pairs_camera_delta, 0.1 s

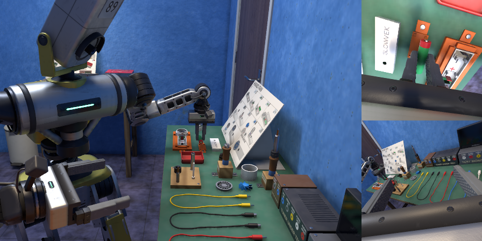R -135 118 585, 82 -11 56, 54 46 -70, 110. L 86 74 1350, -2 94 34, -100 0 -6, 17. Base. Camera 570, 2 -94 -33

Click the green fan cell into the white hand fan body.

R: position x=+0 y=+0 z=+0 | L: position x=-26 y=-20 z=-3 rotation rx=-0.2 ry=-7.0 rz=-2.2 grip=-6 | base forward=+0 left=+0 turn_left=+0.0
